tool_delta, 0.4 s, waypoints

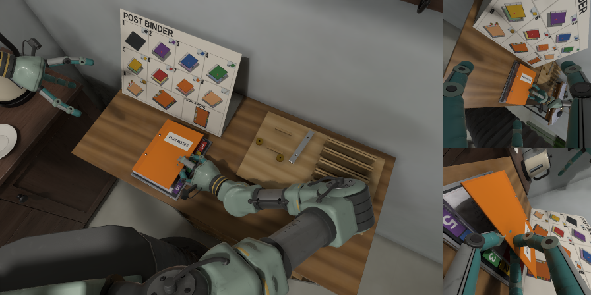R -147 804 303, -74 32 59, 35 -57 74, 11, tips 0 -19 147, 1 1 138, -19 6 147. L -422 632 465, 70 71 12, 57 -65 50, 142, tips 0 82 147, 71 -41 147, -71 -41 147. Base. Camera 866, -2 92 40, 100 3 0

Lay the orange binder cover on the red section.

R498498501505494498503t500502499i490495492m504502500 L500500500500500500500 B500500500
